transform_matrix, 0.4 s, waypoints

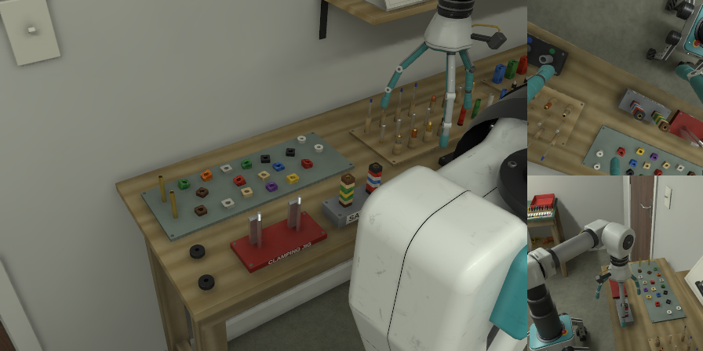R 374 -497 204, -2 3 -100, 19 98 3, 175, tips 0 -96 200, 83 48 200, -83 48 200. Camera -102 308 748, 61 -49 -62, -63 -78 -1
matrix: -0.981 0.193 -0.022 0.374 0.192 0.981 0.030 -0.497 0.027 0.026 -0.999 0.204; gripper: 0.175; thumb: 0.000 -0.096 0.200; index: 0.083 0.048 0.200; middle: -0.083 0.048 0.200

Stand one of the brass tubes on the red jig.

matrix: -0.862 0.505 -0.046 0.454 0.503 0.863 0.045 -0.344 0.062 0.016 -0.998 0.192
